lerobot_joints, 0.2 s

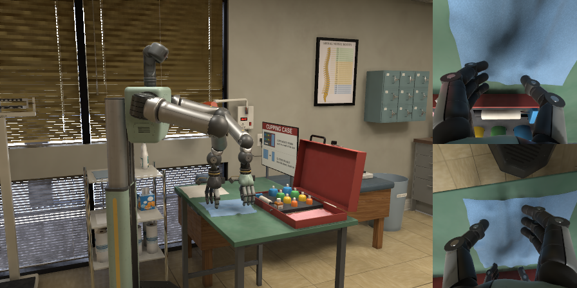R joints 78 17 -114 107 -66 -18 67, 381 -48 44, 0 1 -100, -36 93 1, 58, tips 0 -39 145, 23 37 146, 0 37 146, -23 37 146. L joints 79 4 -111 68 -66 -3 85, 544 11 42, 1 1 -100, -34 94 1, 58, tips 0 38 145, 23 -37 147, 0 -38 147, -23 -37 146. Torso joints 834. Base. Camera 464 -1827 631, -4 99 -15, 100 4 0
{"right_j1.pos": 78.4, "right_j2.pos": 16.9, "right_j3.pos": -114.1, "right_j4.pos": 107.0, "right_j5.pos": -65.7, "right_j6.pos": -18.4, "right_j7.pos": 67.4, "right_grip.pos": 46, "right_thumb_x.pos": 0.0, "right_thumb_y.pos": -38.5, "right_thumb_z.pos": 144.8, "right_index_x.pos": 23.0, "right_index_y.pos": 37.3, "right_index_z.pos": 146.5, "right_middle_x.pos": 0.0, "right_middle_y.pos": 37.3, "right_middle_z.pos": 146.4, "right_ring_x.pos": -23.0, "right_ring_y.pos": 37.0, "right_ring_z.pos": 146.2, "left_j1.pos": 79.0, "left_j2.pos": 4.3, "left_j3.pos": -111.1, "left_j4.pos": 68.3, "left_j5.pos": -65.8, "left_j6.pos": -3.4, "left_j7.pos": 85.4, "left_grip.pos": 46, "left_thumb_x.pos": 0.0, "left_thumb_y.pos": 38.2, "left_thumb_z.pos": 144.9, "left_index_x.pos": 23.0, "left_index_y.pos": -37.2, "left_index_z.pos": 146.9, "left_middle_x.pos": 0.0, "left_middle_y.pos": -37.6, "left_middle_z.pos": 146.7, "left_ring_x.pos": -23.0, "left_ring_y.pos": -37.2, "left_ring_z.pos": 146.5, "t1.pos": 834.2, "forward.pos": 0.0, "left.pos": 0.0, "turn_left.pos": 0.0}

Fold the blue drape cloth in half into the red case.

{"right_j1.pos": 78.1, "right_j2.pos": 14.1, "right_j3.pos": -114.4, "right_j4.pos": 106.3, "right_j5.pos": -65.3, "right_j6.pos": -18.6, "right_j7.pos": 70.9, "right_grip.pos": 50, "right_thumb_x.pos": 0.0, "right_thumb_y.pos": -41.1, "right_thumb_z.pos": 144.7, "right_index_x.pos": 23.0, "right_index_y.pos": 39.1, "right_index_z.pos": 146.5, "right_middle_x.pos": 0.0, "right_middle_y.pos": 39.2, "right_middle_z.pos": 146.4, "right_ring_x.pos": -23.0, "right_ring_y.pos": 38.8, "right_ring_z.pos": 146.2, "left_j1.pos": 79.1, "left_j2.pos": 7.0, "left_j3.pos": -111.3, "left_j4.pos": 71.5, "left_j5.pos": -65.7, "left_j6.pos": -3.9, "left_j7.pos": 84.6, "left_grip.pos": 49, "left_thumb_x.pos": 0.0, "left_thumb_y.pos": 40.5, "left_thumb_z.pos": 144.9, "left_index_x.pos": 23.0, "left_index_y.pos": -38.8, "left_index_z.pos": 146.9, "left_middle_x.pos": 0.0, "left_middle_y.pos": -39.5, "left_middle_z.pos": 146.7, "left_ring_x.pos": -23.0, "left_ring_y.pos": -38.5, "left_ring_z.pos": 146.4, "t1.pos": 833.3, "forward.pos": -0.1, "left.pos": 0.0, "turn_left.pos": 0.0}
